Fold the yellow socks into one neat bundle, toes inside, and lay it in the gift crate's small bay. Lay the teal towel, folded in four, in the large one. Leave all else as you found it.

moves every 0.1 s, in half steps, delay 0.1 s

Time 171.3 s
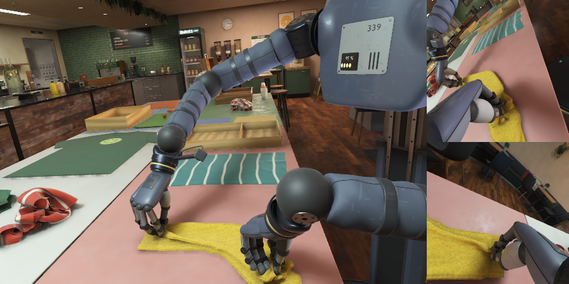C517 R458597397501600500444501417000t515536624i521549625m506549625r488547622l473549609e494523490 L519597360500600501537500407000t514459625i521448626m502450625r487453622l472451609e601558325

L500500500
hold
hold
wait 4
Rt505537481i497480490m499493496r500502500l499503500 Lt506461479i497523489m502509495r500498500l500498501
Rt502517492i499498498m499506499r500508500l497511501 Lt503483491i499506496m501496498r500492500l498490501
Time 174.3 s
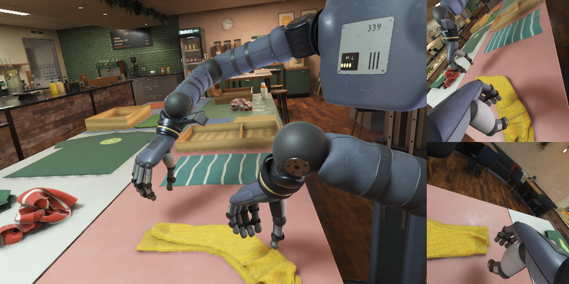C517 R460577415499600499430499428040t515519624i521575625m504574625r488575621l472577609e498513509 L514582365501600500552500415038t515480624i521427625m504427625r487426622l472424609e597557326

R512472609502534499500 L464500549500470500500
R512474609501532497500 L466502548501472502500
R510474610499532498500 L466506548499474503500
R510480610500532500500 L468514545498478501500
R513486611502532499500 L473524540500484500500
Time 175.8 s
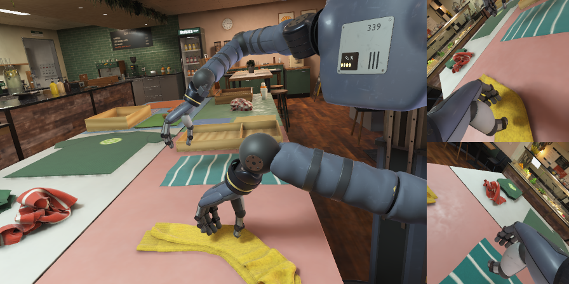C517 R466567477500600500401500484040t515519624i521575625m504574625r488575621l472577609e531492546 L498593387501600500579500438038t515480624i521427625m504427625r487426622l472424609e587562342

L501498502t500509500i500491500m500491500r500491500l500492500
L501498506501502502500t500517500i500483500m500483500r500485500l501487500
L501500506t500518500i500482500m500482500r500484500l501485499
L501504502500502500500r500488500
L500514500500502500500l500496499
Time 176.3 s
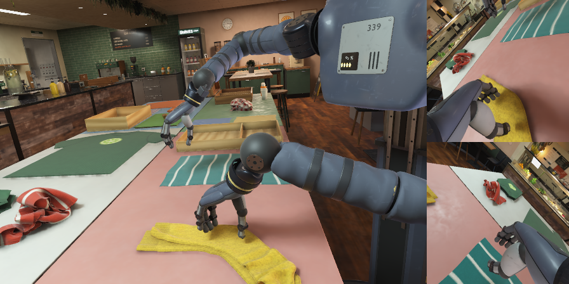C517 R466567477500600500401500484040t515519624i521575625m504574625r488575621l472577609e531492546 L498593388500600500578500438067t515494625i521412625m504412626r487413622l473411609e587562342

L500524500t500502500l499497499
L502528499
L502526499
L500516500
L502510499
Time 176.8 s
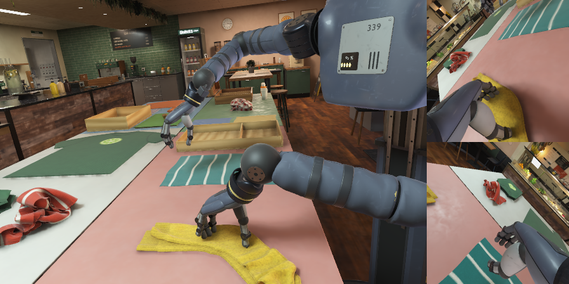C517 R466567477500600500401500484040t515519624i521575625m504574625r488575621l472577609e531492546 L498598388500600501578501437077t515500624i521407625m504407625r487407622l472405607e588563343

hold
Li500499500m500499500
hold
L502508499t500495500i500506500m500505500r500504500l500504502
hold
Lt500495500
Lt500494500i500506500m500505500r500504500l501507501
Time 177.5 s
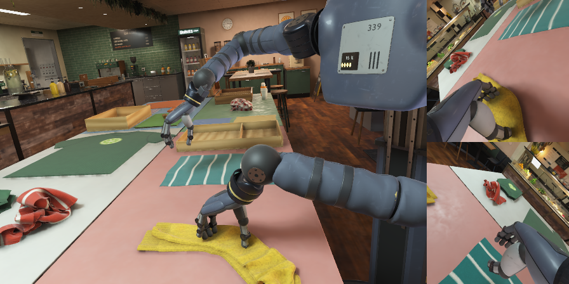C517 R466567477500600500401500484040t515519624i521575625m504574625r488575621l472577609e531492546 L498598388499600500578501437073t515498624i521411625m504410625r487410622l472409609e588563343

Li500506500m500505500
Lt501494500i500506500m500505500r500504500l500505500
Lt501494500i500506500m500505500r500504500l500504500
Lt501494500i500505500r500504500l500504500
Lt500493501i500505501m500505501r500505500l500505500
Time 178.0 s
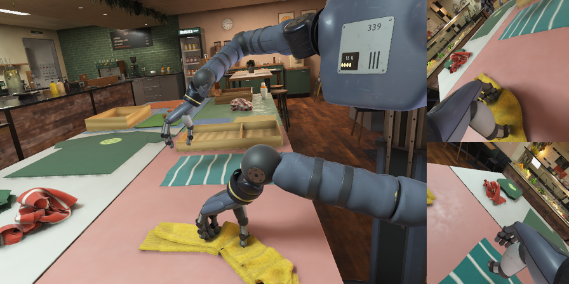C517 R466567477500600500401500484040t515519624i521575625m504574625r488575621l472577609e531492546 L498598388499600500578501437062t515494624i521418625m504416624r487415622l473417609e588563343

Li500505501r500505500l500504500
Lt500494500i500505500m500504500r500505500l500504500
Li500506500m500505500r500505500l500504500
Li500506500m500505500r500505500l500504500
Lt501495500i500506500m500504500r500506500l500504500
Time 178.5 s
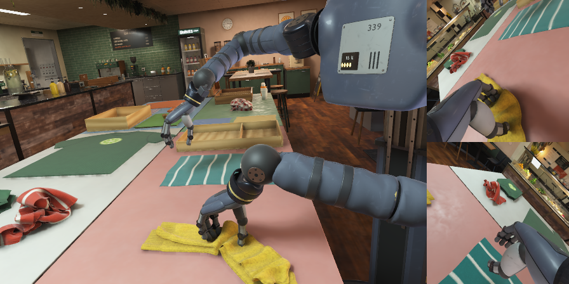C517 R466567477500600500401500484040t515519624i521575625m504574625r488575621l472577609e531492546 L498598389499600501578501437051t514489624i521423626m504422625r487423622l473424609e588563343

Lt501494500i500506499m500505500r500506499l500505500
Li500507499m500505500r500506499l500505500
Lt500495500i500506500r500506500l500505500
Lt500494500m500504500l500505500
L502508499i500504500m500504500r500505500l500505500
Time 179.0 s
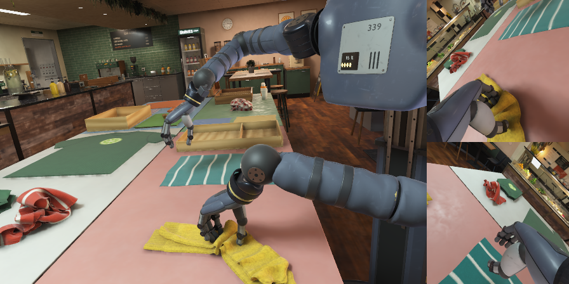C517 R466567477500600500401500484040t515519624i521575625m504574625r488575621l472577609e531492546 L498598388499600501578501437040t515485624i521430625m504428625r487432622l472431609e588563343

Lt500494500i500506500m500504500r500506500l500505500
Lt500494500i500506500m500504500l500505500
Lt500494500i500506500m500504500r500505500l500505500
Lt500494500i500507500m500504501r500506500l500505500
L503506498t501494500i500507500m500504501l500506500
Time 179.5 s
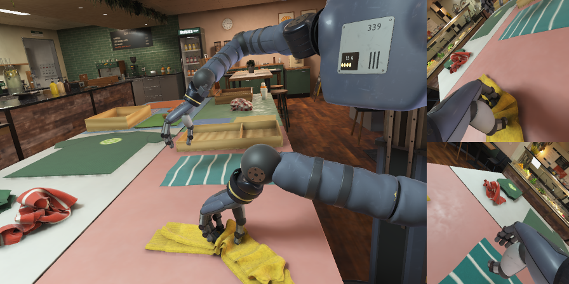C517 R466567477500600500401500484040t515519624i521575625m504574625r488575621l472577609e531492546 L498598389499600501578501437028t514479625i521437626m504434625r487439622l472439609e588563343

Lt501493500i500507499m500504500r500506500l500506500
L501508497t500493500i500508499m500506500r500506500l500506500
Lt500493500i500507500m500505500r500506500l500506500
L502508499t500492500i500506500m500505500r500506500l501506500
Lt500491499i500507499m500505500r500506499
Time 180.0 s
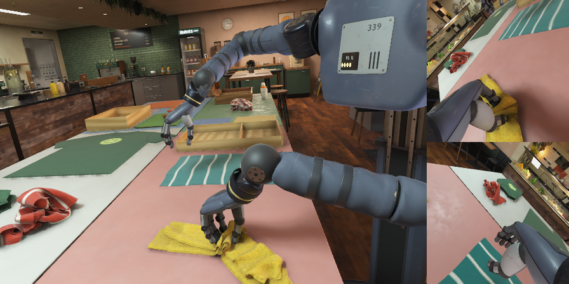C517 R466567477500600500401500484040t515519624i521575625m504574625r488575621l472577609e531492546 L498598388499600500578501437014t515473625i521445627m504441626r487448622l472448610e588563343

Lt500495499i500508498m500505500
Lm500506500
Li500503499m500506500
L503510498m500506499
Lt500493499i500503499
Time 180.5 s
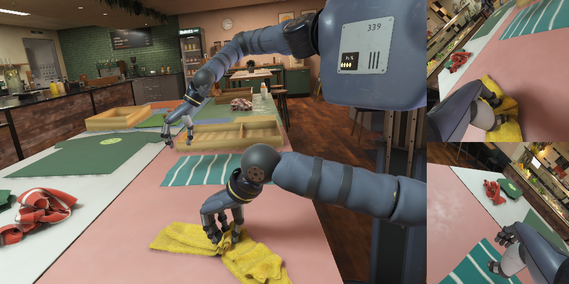C517 R466567477500600500401500484040t515519624i521575625m504574625r488575621l472577609e531492546 L498598389499600500578501437010t515473625i521449626m504448626r487452622l473451609e588563343

Lt502478494i499511496m500505497
Lt504463486i498519492m501508495
Lt506453477i496525487m501512493
L502510499
Li498524487
L502510499t506455477m500513493
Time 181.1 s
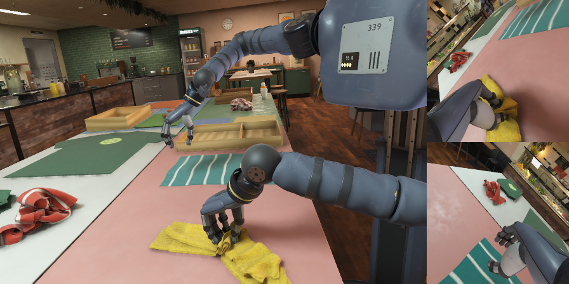C517 R466567477500600500401500484040t515519624i521575625m504574625r488575621l472577609e531492546 L498598388499600500578501437005t515470625i521450626m506449626r487451622l473451609e588563343

Li496525487
Lt506455477
Lt507454477
hold
Lm504513494
hold
L499494498
